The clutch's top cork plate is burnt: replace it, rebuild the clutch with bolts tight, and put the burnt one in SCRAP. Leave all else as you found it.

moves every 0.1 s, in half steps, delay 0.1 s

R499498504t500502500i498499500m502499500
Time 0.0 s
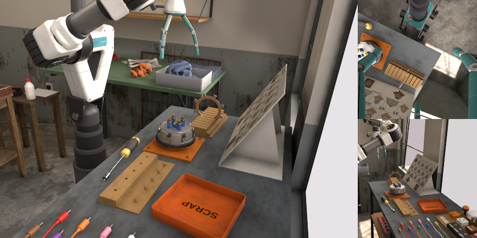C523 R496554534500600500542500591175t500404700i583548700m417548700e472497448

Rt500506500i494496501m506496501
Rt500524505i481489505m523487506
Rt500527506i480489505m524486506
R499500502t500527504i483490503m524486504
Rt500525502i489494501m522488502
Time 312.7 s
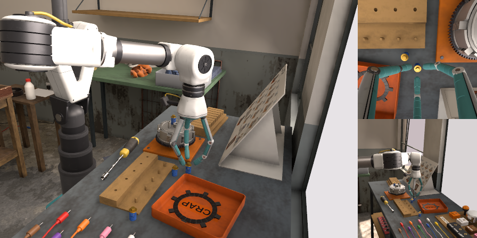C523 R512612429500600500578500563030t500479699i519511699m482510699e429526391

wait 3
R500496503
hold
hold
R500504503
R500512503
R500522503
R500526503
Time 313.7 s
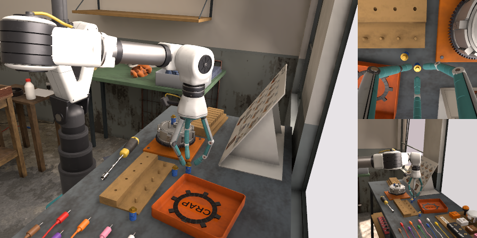C523 R512613429501600500578500563030t500479699i519511699m482510699e429526391

R499522502
R500516503
R500508503500500500500
hold
R498500503
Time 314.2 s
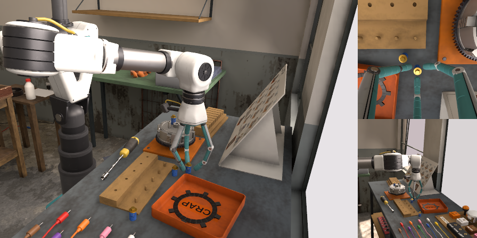C523 R512617429500600500578500563030t500479699i519511699m482510699e429528391

R498498503
hold
hold
Rt500505500i496497500m504498500
Rt500511500i491495500m509495500
Rt500503499i496498499m504498499
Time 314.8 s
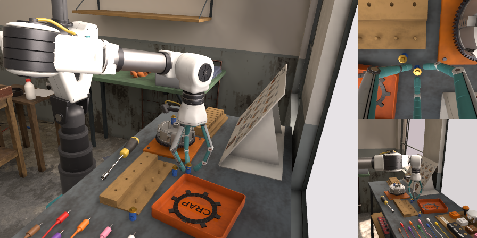C523 R512617429500600500578500563027t500480699i518510699m482510699e429529391

Rt500504499i493496498m507496498
Rt500503500i500500501m500501500
Rt500504499i496498499m504498499
Rt500504499i494497498m505497499
Ri493496497m506495498
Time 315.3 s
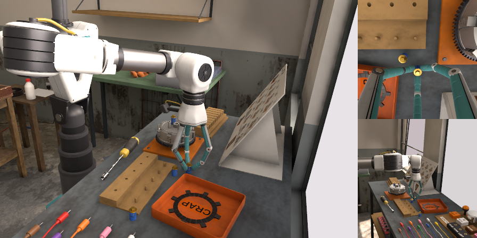C523 R512617429500600500578500563014t500488699i512507700m488507699e429529391

Rm506496498
Ri494497498
R499496502t500504499m506497498
R499492502
R499482502
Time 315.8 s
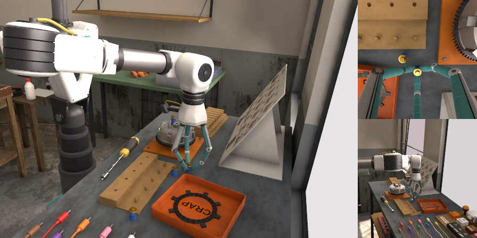C523 R512617429500600500578500563013t500487699i511506699m489506699e429529391

R499468504e496480502
R498460509500488500500e496478502
R496460515500466500500
R495462526499434502500
R492458537499400502500
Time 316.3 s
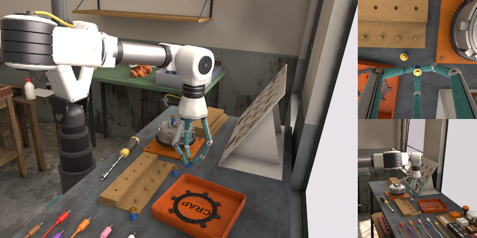C523 R512612429500600500574500567013t500487699i511507699m489506699e429525391

R490448548500376500500e505484506
R487444553500362500500e504486505
R488444554500356500500e505482506
R488446554500354500500e510486510
R488446554499354502500
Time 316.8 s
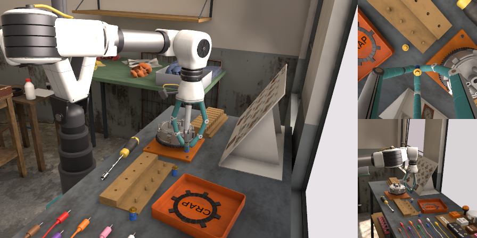C523 R510603438500600500503500600013t500487699i511507699m489506699e430523392

R488444554500354500500
R487444553500354500500
R488444551500354500500e514492511
R487448556500354500500e517490513
R486454557500354500500m507498498e520494513
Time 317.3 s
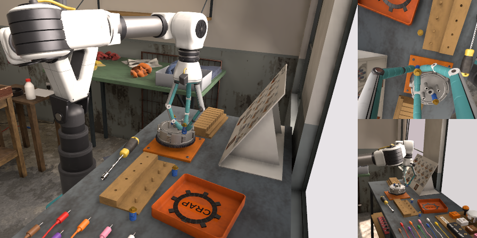C523 R508592448500600500417500555013t500487699i511507699m489506699e433521395

R487468563500354500500e522502514
R484482566500354500500e525512517
R488498561500366500500e525514514
R488510549500388500500
R492522529500422500500
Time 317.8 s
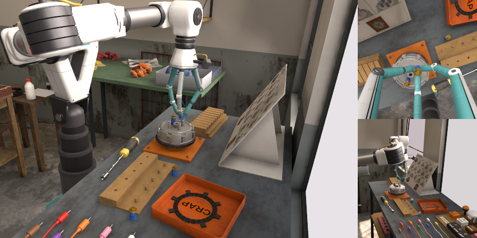C523 R505587460500600500409500459013t500488699i511507699m489507699e438520398

R495528516500456500500
R497526508500480500500
hold
R500506503
hold
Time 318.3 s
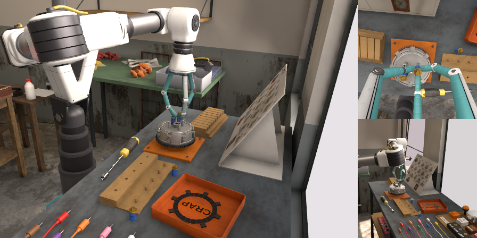C523 R504592463500600500428500430013t500488699i511507699m489507699e440524399

Ri494498498m506496498
hold
hold
R498500503
R499502504
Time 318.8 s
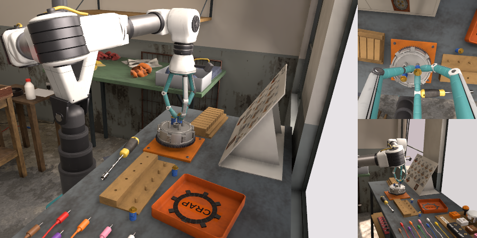C523 R504592463500600500428500430013t500488699i511507699m489507699e440524399

R499504504
R499504504
hold
R498502503
hold
